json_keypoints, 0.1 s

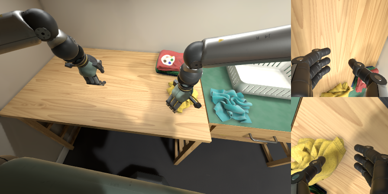R 518 -90 85, 17 -4 -99, -71 69 -15, 63, tips 0 -40 145, 23 40 147, 0 40 147, -23 40 147. L 548 315 172, 42 -7 -90, 91 1 42, 39, tips 0 29 145, 23 -28 147, 0 -28 147, -23 -28 147. Base. Head 10 52. Camera 129 14 600, 60 11 -79, 17 -99 0
{"right": {"points": [497.6, -84.5, 203.5, 546.7, -118.2, 91.4, 488.5, -60.9, 79.2], "thumb": [0.0, -40.1, 144.6], "index": [23.0, 40.2, 146.6], "middle": [0.0, 40.3, 146.5], "ring": [-23.0, 40.2, 146.6]}, "left": {"points": [497.3, 322.7, 280.4, 575.0, 315.0, 184.6, 521.2, 314.1, 159.4], "thumb": [0.0, 29.0, 145.3], "index": [23.0, -28.1, 146.9], "middle": [0.0, -28.1, 147.0], "ring": [-23.0, -27.7, 147.0]}, "base": [0.0, 0.0, 0.000], "head": [0.173, 0.906]}

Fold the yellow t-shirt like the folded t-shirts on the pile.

{"right": {"points": [496.3, -85.0, 198.7, 546.7, -113.2, 86.3, 483.7, -67.4, 74.2], "thumb": [0.0, -36.0, 144.6], "index": [23.0, 39.5, 146.6], "middle": [0.0, 38.3, 146.5], "ring": [-23.0, 39.6, 146.6]}, "left": {"points": [497.2, 323.0, 280.1, 575.1, 315.2, 184.4, 520.9, 314.4, 159.1], "thumb": [0.0, 29.3, 145.3], "index": [23.0, -27.5, 146.8], "middle": [0.0, -27.5, 146.9], "ring": [-23.0, -27.9, 147.0]}, "base": [0.3, 0.2, 0.000]}
